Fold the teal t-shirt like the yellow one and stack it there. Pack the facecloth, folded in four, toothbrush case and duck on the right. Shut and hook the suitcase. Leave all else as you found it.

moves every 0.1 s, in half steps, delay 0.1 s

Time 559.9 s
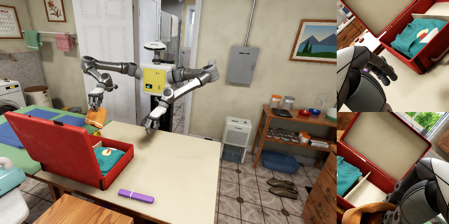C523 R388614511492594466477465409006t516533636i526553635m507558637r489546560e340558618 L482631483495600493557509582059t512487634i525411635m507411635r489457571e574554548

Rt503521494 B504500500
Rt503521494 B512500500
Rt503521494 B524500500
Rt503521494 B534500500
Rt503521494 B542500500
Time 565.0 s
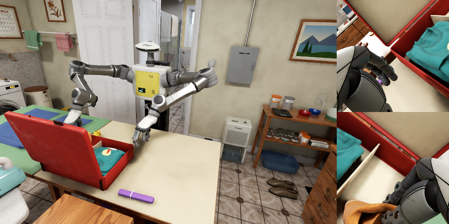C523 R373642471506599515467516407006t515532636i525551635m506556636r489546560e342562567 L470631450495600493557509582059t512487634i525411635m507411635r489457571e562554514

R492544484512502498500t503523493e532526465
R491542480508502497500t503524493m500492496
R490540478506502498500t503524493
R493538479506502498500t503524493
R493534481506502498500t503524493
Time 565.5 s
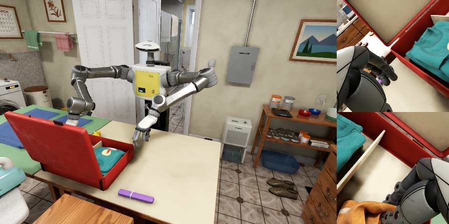C523 R371653465509597523466525409005t515532636i525551634m507556636r489546560e348569560 L470631450495600493557509582059t512487634i525411635m507411635r489457571e562554514

R492530484t503524493
R493528487502500499500t503524493
R494526489502500499500t503524493
R495518491502500499500t503524493
Rt503524493
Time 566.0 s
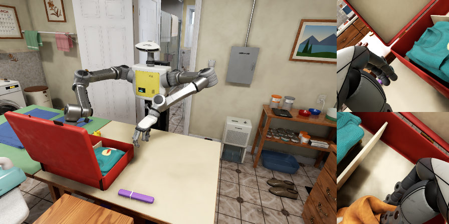C523 R370659461510596526466528410006t515532636i525551635m507556636r489546560e353576556 L470631450495600493557509582059t512487634i525411635m507411635r489457571e562554514

Rt503524493
Rt503524493
Rt503524493
R499498504498500501500t503524493
R499490504494500502500t503524493
R499482504491498503500t503524493
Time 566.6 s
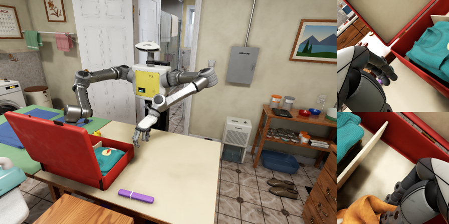C523 R370659461509597524466526410006t515532636i525551635m507556636r489546560e353575556 L470631450495600493557509582059t512487634i525411635m507411635r489457571e562554514

R500476506487498505500t503524493
R501472508485498505500t503524493e482480515
R501468508483496506500t503524493e482476515
R501466508483496506500t503524493
R501466508481496507500t503524493
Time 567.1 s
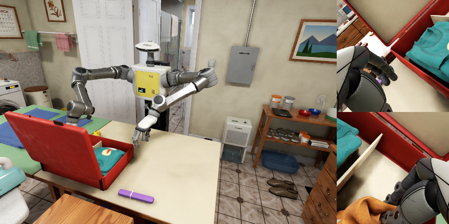C523 R370651462503599510468511406005t515532636i525551635m507556636r489546560e347570561 L470631450495600493557509582059t512487634i525411635m507411635r489457571e562554514

R500464506479496506500t503524493
R502464506479496506500t503524493
R502462506479496506500t503524493
R501460502479496506500t503524493
R496458495477496506500t503524493
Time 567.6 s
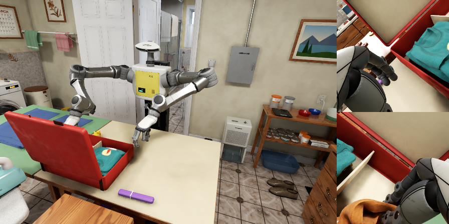C523 R370642461497600491471491405005t515532636i525551635m508556636r489546560e340568567 L470631450495600493557509582059t512487634i525411635m507411635r489457571e562554514

R492456488477498506500t503523493
R491460482477498506500t503523493
R489466476477498506500t503523493e498510501
R489476474477496506500t503523494e499520498
R488488472479498506500t503523494
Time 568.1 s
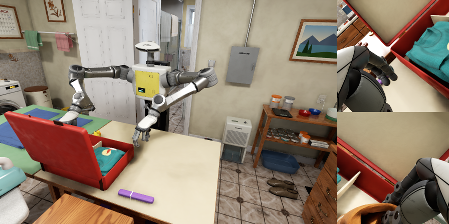C523 R368633455492596473474472408005t515533636i526552635m508556636r489546560e338569570 L470631450495600493557509582059t512487634i525411635m507411635r489457571e562554514

R488500472479498506500t503523494
R487506469480500505500t503523493
R486510467480500505500t503523493
R487512464482500504500t503523493
R488514466484500503500t503523493
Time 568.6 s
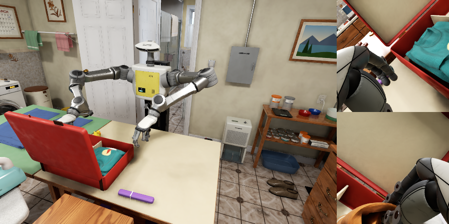C523 R364635445488590458476456414005t515533636i526552635m508556636r489546560e339580568 L470631450495600493557509582059t512487634i525411635m507411635r489457571e562554514

R489514470486500503500t503523493
R491514480489500504500t503523493
R495506491t503523493
Rt503523493
Rt503523493
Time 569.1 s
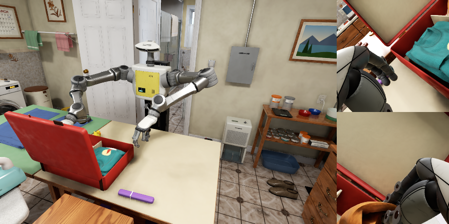C523 R362638441486587453477451416005t516533636i526552635m508557636r489546560e341587567 L470631450495600493557509582059t512487634i525411635m507411635r489457571e562554514

R501496502497500499500t503523493
R501498502t503523493
Rt503523493
Rt503523493
Rt503523493
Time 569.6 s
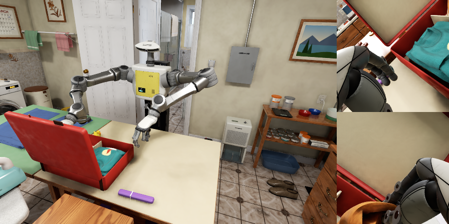C523 R363638441487587452477450417005t516533636i526552635m508557636r489546560e341588567 L470631450495600493557509582059t512487634i525411635m507411635r489457571e562554514

Rt503523493
Rt503523493
Rt503523493
Rt503523493
Rt503523493
Rt503523493
R500496506t503523493e503496497
R505496513t503523493
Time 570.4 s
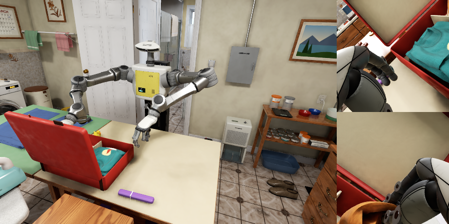C523 R363638441487587452477450417005t516533636i526552635m508557636r489546560e341587567 L470631450495600493557509582059t512487634i525411635m507411635r489457571e562554514

R507498521t503523493
R512500528500498500500t503523493
R511500530t503523493
R512502534500498500500t503523493
R513506536500498500500t503523493
